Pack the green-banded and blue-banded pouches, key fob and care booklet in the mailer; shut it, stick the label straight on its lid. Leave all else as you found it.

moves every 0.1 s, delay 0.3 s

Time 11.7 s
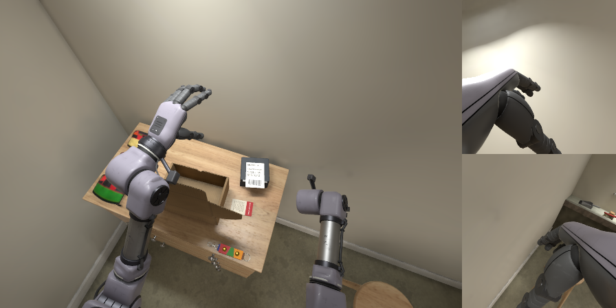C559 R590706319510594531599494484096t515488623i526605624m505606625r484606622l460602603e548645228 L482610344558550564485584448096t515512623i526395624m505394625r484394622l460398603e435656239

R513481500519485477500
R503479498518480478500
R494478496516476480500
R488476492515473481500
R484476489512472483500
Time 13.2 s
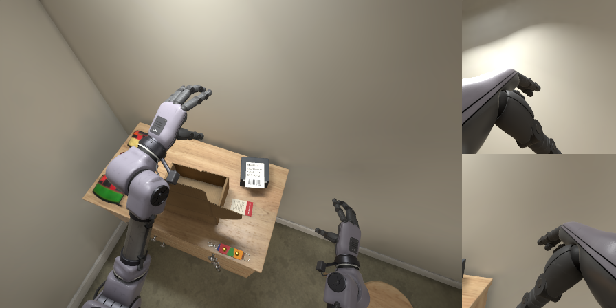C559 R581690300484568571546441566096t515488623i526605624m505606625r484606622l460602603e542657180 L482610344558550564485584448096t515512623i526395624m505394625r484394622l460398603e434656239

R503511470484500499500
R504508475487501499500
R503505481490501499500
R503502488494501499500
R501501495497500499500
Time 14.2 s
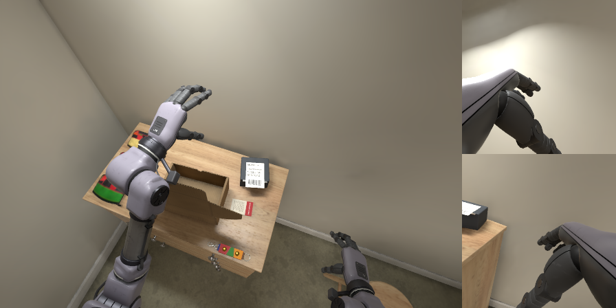C559 R581699276482591537541472587096t515488623i526605624m505606625r484606622l460602603e543655165 L482610345558550564485584448096t515512623i526395624m505394625r484394622l460398603e435656239

B504486498
B509472497
B514458495
B517447494
B518442493
B518440493
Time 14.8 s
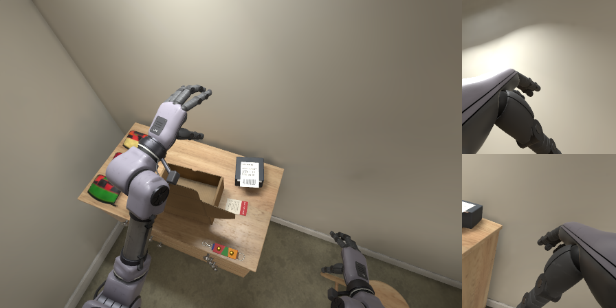C558 R581696276482591538542472587096t515488623i526605624m505606625r484606622l460602603e542652165 L482607345558550564485584448096t515512623i526395624m505394625r484394622l460398603e434653240

B518442493
B516449494
B513458495
B509470497
B505484498
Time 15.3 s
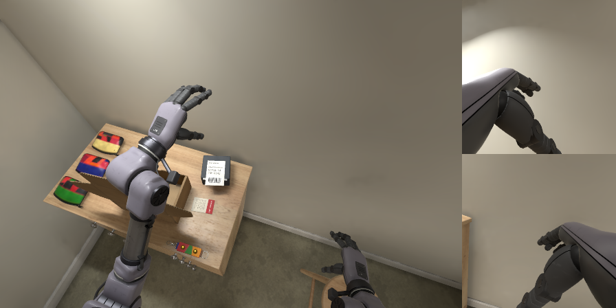C558 R587699277482591538541472587096t515488623i526605624m505606625r484606622l460602603e548654166 L488609346558550564485584448096t515512623i526395624m505394625r484394622l460398603e440655240

hold
hold
hold
hold
hold
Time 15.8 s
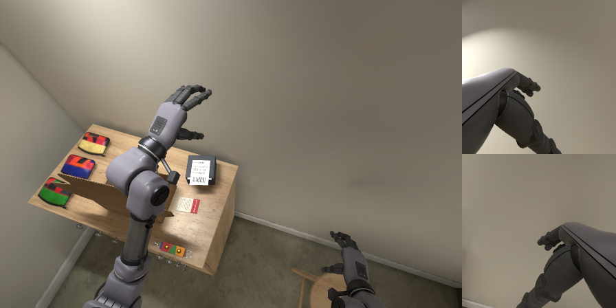C559 R582698282482591537541472587096t515488623i526605624m505606625r484606622l460602603e544654171 L483609350558550565485584448096t515512623i526395624m505394625r484394622l460398603e436655244

L499502500499499500500
L495510499494495499500t500497501i500503501m500504500r500504500l501503501
L490520498489490497500t500493501i499507501m500507500r501507500l501505503
L487526498487487496500t500490501i499510501m500510500r501510500l502507503
L487527498486486497500t500489500i499510500m500511500r501510500l501506503
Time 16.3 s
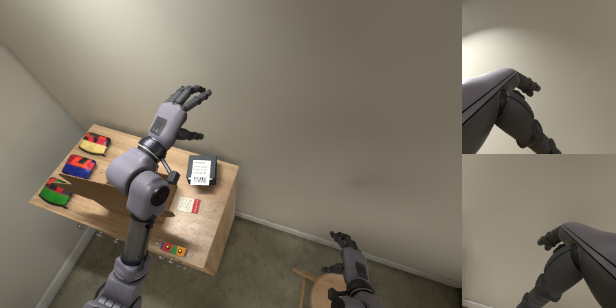C559 R582698282482591537541472587096t515488623i526605624m505606625r484606622l460602603e544654171 L483610350557551565486584447096t515512623i526395624m505394625r484394622l460398603e436655244

L487526498486486497500t500490500i499510500m500511500r501511500l501505502
L487526499486486497500t500490500i499510500m500511500r501511500l501506502
L487527499486486497500t500489500i499510500m500511500r501511500l502508502
L487527499486486497500t500488500i499511500m500511500r501511500l502509502
L487527499486486497500t500496500i500501500m500501500r500505500l502508501
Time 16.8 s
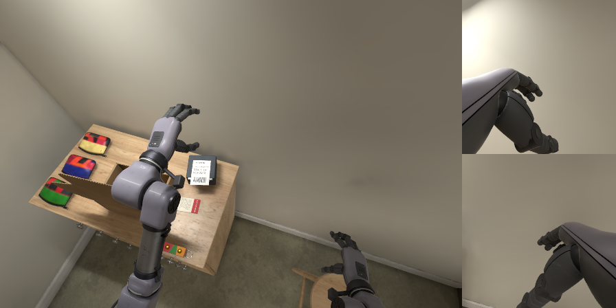C559 R582698282482591537541472587096t515488623i526605624m505606625r484606622l460602603e544654171 L476623349546562563506569428072t515497624i524410626m505409625r485409622l462407608e445656236

L487526499486486497500t500486498i500506499m500503499r500505500l502508500
L487526499486486497500t499500500i500502500m500502500r500502500l500501500
L486526499486487497500t500498500i500504500m500505500r500502500l500502500
L486526499486487498500t501492500i500505500r500501500l500502500
L486525499486487498500t500500501i500501500m500501500l500501500
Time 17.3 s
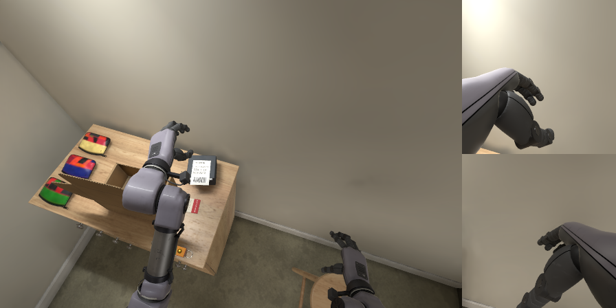C559 R582698282482591537541472587096t515488623i526605624m505606625r484606622l460602603e544654171 L467639348535576555531545417044t515481624i523422625m505420625r486422622l465421609e451655232

L487526499485486497500t500502500l500502500
L487526500486486497500
L486527500486486497500
L486526499486487497500m500501500
L486526499486487497500
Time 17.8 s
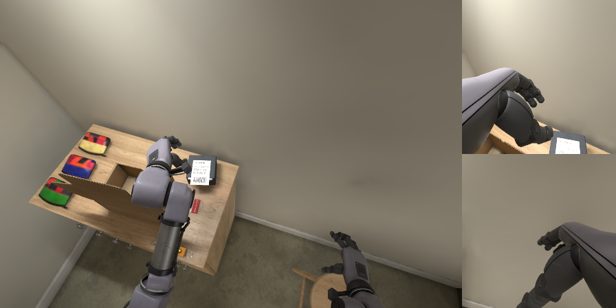C559 R582698282482591537541472587096t515488623i526605624m505606625r484606622l460602603e544654171 L461652347529586543551524417044t515482625i523424625m505423625r487423622l465422610e450655234

L486526499486487497500
L487526500486487497500
L486527500485487497500
L486526500486487497500
L485526499486487497500
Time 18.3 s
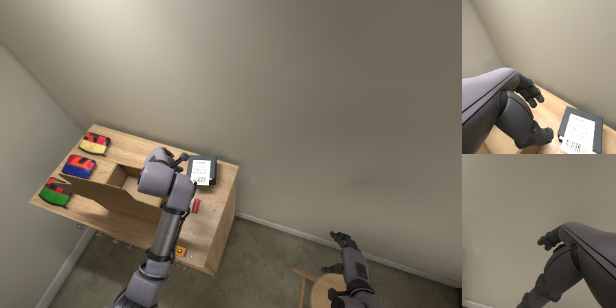C559 R582698282482591537541472587096t515488623i526605624m505606625r484606622l460602603e544654171 L453666346526593527571500429045t515484624i523423626m505423625r487423622l466423610e446655241

L486526499486487497500
L486527500486486497500
L485527500486486497500
L485527499485487497500
L485526499486487497500
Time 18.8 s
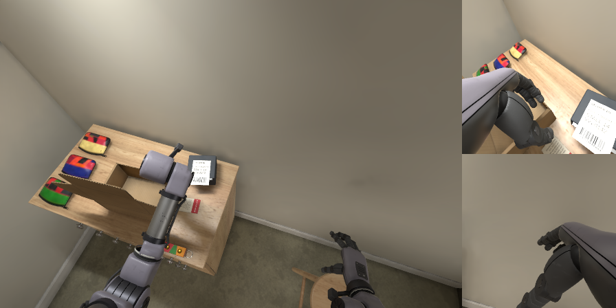C559 R582698282482591537541472587096t515488623i526605624m505606625r484606622l460602603e544654171 L445681345528596508586478453045t515484624i523423626m505423625r487423622l466423610e440653252

L487524500487488497500
L491516500492492499500
hold
hold
hold
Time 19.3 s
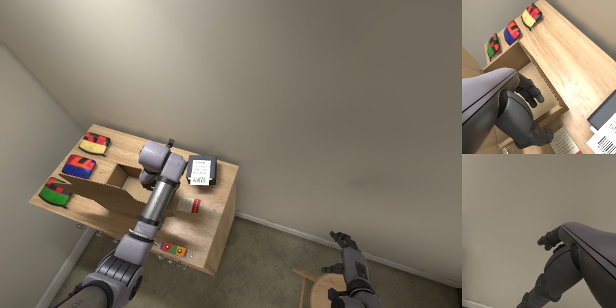C559 R582698282482591538541472587096t515488623i526605624m505606625r484606622l460602603e544654171 L439694344533594493591466478045t515484624i523423626m505423625r487423622l466423610e435650260

L501508498500501500500t500498500i500502500m500501500r500502500l500501500
L502517496t500495500i500505500m500505500r500505500l501504500
L501522496500501499500i499505500
L500521499t500496500i499505500m500505500r500505500l501504500
L500520500500500500500t500496500i499505500m500505500r500505500l501504500
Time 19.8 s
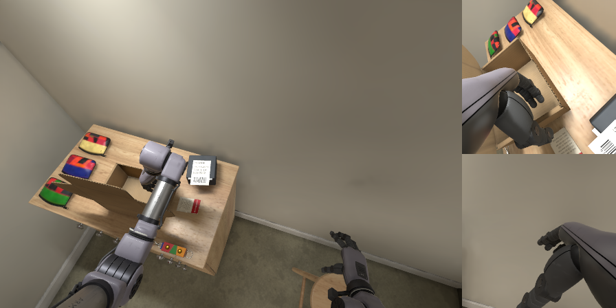C559 R582698282482591537541472587096t515488623i526605624m505606625r484606622l460602603e544654171 L439697343533594492592466478041t515482624i523425626m505425625r487425622l466424610e435651260

L501519500i499505500m500505500r500505500l501504500
L501512500t500496500i499506500m500505500r500505500l501505500
L499504500t500496500i499506500m500505500r500505500l501505500
Lt500496500i499506500m500505500r500505500l501505500
Lt500496500i499506500m500505500r500505500l501506500
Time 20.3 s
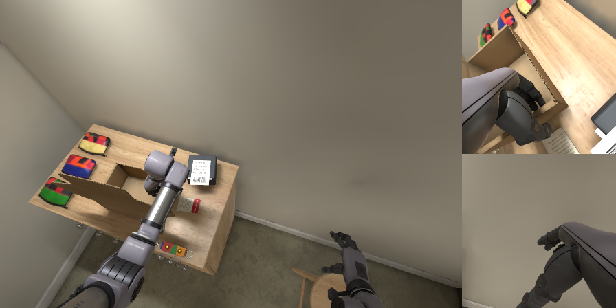C559 R582698282482591537541472587096t515488623i526605624m505606625r484606622l460602603e544654171 L439707343533594492591465478029t515477624i522433626m505432625r487432622l467430610e436651259

Lt500496500i499506500m500505500r500505500l501506500
Lt500496500i499506500m500505500r500505500l501506500
Lt500496500i500502499m500505500r500505500l501506500
Lt500495500i500500499m500505500r500505500l501506500
Lt500495500m500505500r500506500l501506500
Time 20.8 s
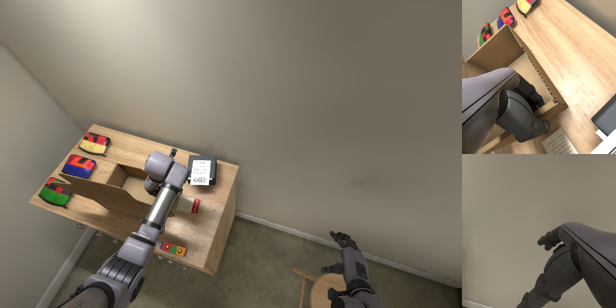C559 R582698282482591537541472587096t515488623i526605624m505606625r484606622l460602603e544654171 L439707343533594492591466478015t515471624i521441626m505440625r488439622l469439610e436651259

Lt500496499i500503499m500501499r501506500
Lt501489496i499507498m500503498r500502499
Lt502481493i499510497m500504497r500504498
Lt502480493i499509497m500505497r500505498
Li499509497r500504498l500501500
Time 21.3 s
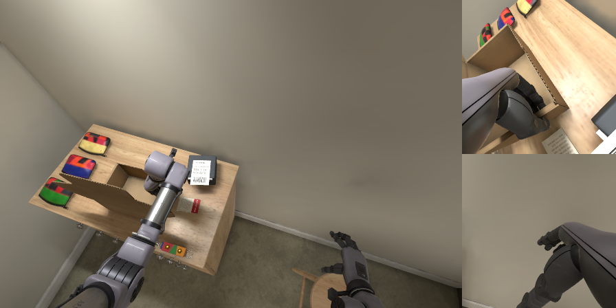C559 R582698282482591537541472587096t515488623i526605624m505606625r484606622l460602603e544654171 L439707343533594492591466478009t515468625i521444625m505444626r489446623l471447610e436651259

Lm500505498
Li499509497
L500500499500501499500t503478492i499511496m500506498
L498500495500507499500t504470487i499516493m500509496r500505498
L495501491499515499500t504469486
L493501488499518499500i499518492m500509495l500501500
L492500488500520499500t504469486m500509496
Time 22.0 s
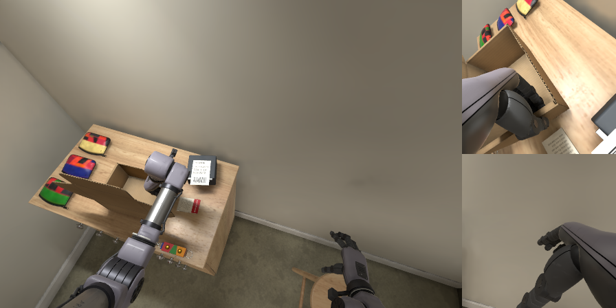C559 R582698282482591537541472587096t515488623i526605624m505606625r484606622l460602603e544654171 L439707343533594492591466476006t515466624i521445625m505444625r489446622l471448610e436651259

L491501488500520499500
L491501488500520499500i498519491r500501500
L490501488499519499500
L490501488499519498500t502469486r500501500
L489501489499519498500
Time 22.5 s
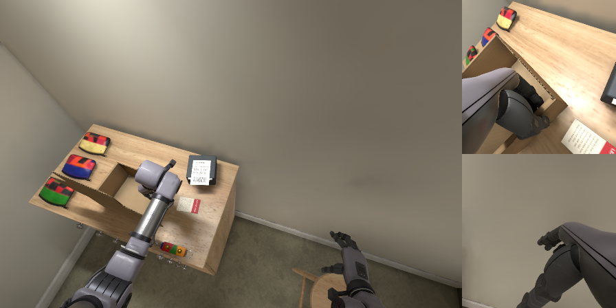C559 R582698282482591537541472587096t515488623i526605624m505606625r484606622l460602603e544654171 L435707336528594481579467448005t517466624i521445625m505446625r489450620l471449610e430653251

L489501489499520498500
L488501488499520498500
L487501488499519498500
L485501488499520498500t500469486i498520491m500506497r500501500
L484501489499520498500
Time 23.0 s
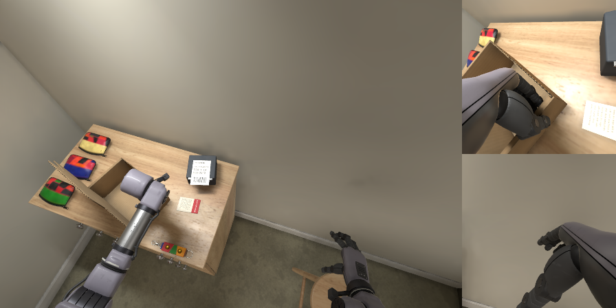C559 R582698282482591537541472587096t515488623i526605624m505606625r484606622l460602603e544654171 L429707330519594473556467424005t518466624i521444625m505447625r489450620l471449610e420653244

L483501489499520499500
L483501490499519499500
L482501490498519498500t499469486m500505497r500501500
L480501491498519498500
L479501492498520499500
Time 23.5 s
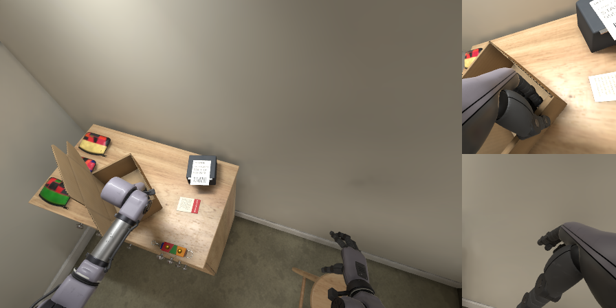C559 R582698282482591537541472587096t515488623i526605624m505606625r484606622l460602603e544654171 L420707324508595468527467409005t518466624i521444625m505447625r489451620l471449610e405649237

L480501492499520499500
L480501493499520499500
L479501494498519499500t498469486i498521491r500501500
L479501496498519499500
L479501497498519499500
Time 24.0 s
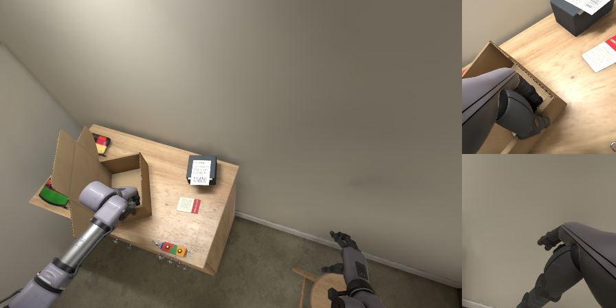C559 R582698282482591537541472587096t515488623i526605624m505606625r484606622l460602603e544654171 L409707320497595468494467406005t517466624i521444625m505447624r489452620l471449610e389641235

L479501498498520500500
L478501499498520500500
L478501501498520500500t498469486i498520491m500505498r500502499
L478501502498520500500
L479501503498519500500
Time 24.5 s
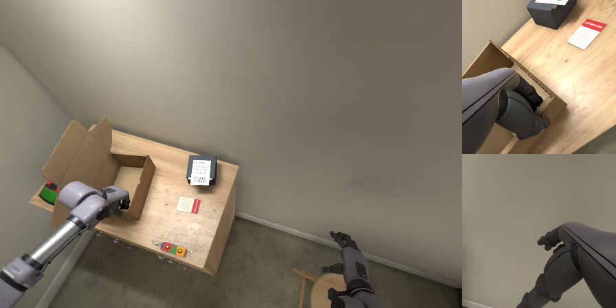C559 R582698282482591537541472587096t515488623i526605624m505606625r484606622l460602603e544654171 L397707319485594471459467415005t517466624i521444626m505447624r489452620l471449610e375628238

L479501503498520500500
L481501505498520500500t497469486i498521490
L481502506498520500500
L481502507498520501500
L482502508498519501500
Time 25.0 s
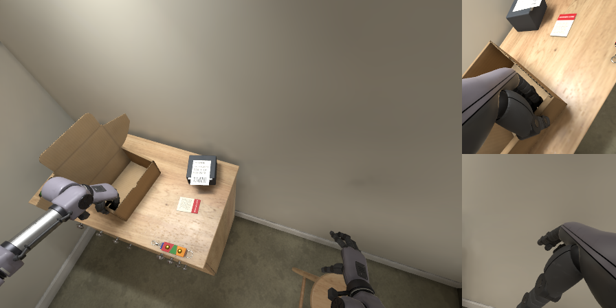C559 R582698282482591537541472587096t515488623i526605624m505606625r484606622l460602603e544654171 L387707321477595477435468432005t517466624i521444626m505447625r489453620l471449610e371622242

L483502509498520501500
L483502511498520501500
L485502511498520501500
L486502512498520502500
L487502513498520502500
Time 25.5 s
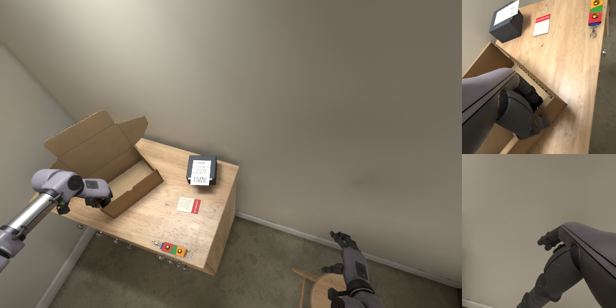C559 R582698282482591538541472587096t515488623i526605624m505606625r484606622l460602603e544654171 L377707326471595486415468457005t516466624i521444625m505447625r489453620l471449610e372621250

L488502514498520502500
L490502515498520502500
L491502516498520502500
L492502517499520502500
L493502516499519502500t496469486m500504498
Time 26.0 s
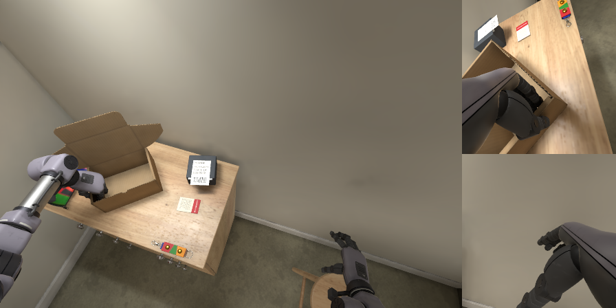C559 R582698282482591537541472587096t515488623i526605624m505606625r484606622l460602603e544654171 L369707335468595498406468492005t516466624i521444625m505447625r489453620l471449610e383625265

L498502509498513502500
L501502503
hold
L500502499499501503500
hold
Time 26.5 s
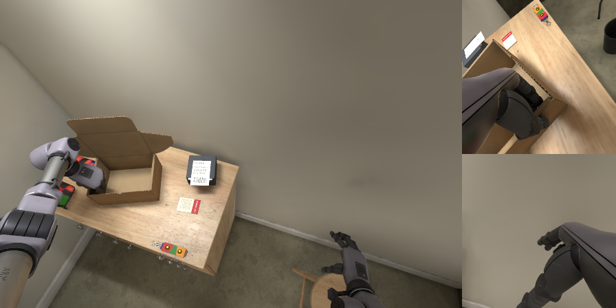C559 R582698282482591538541472587096t515488623i526605624m505606625r484606622l460602603e544654171 L366707341469595506406468515005t515466624i521444625m505447625r489452620l471449610e393623280

hold
L500500500500500500500
hold
hold
hold
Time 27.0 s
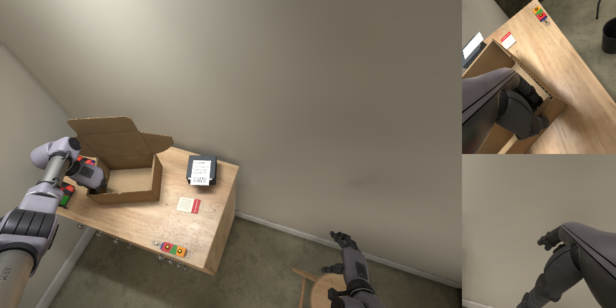C559 R582698282482591537541472587096t515488623i526605624m505606625r484606622l460602603e544654171 L366707341470595507406469515005t515466624i521444625m505447625r489452620l471449610e393623280

L501502499498494504500t498475490i498519492m500503499
L501502499498487505500t499489496i499508497m500501499r500501500
L500502499498484504500t500500499i500499500m500500499r500501500
L500502500499484504500t500499500m500499500r500500499l500499500
L499501501499490503500t500499500
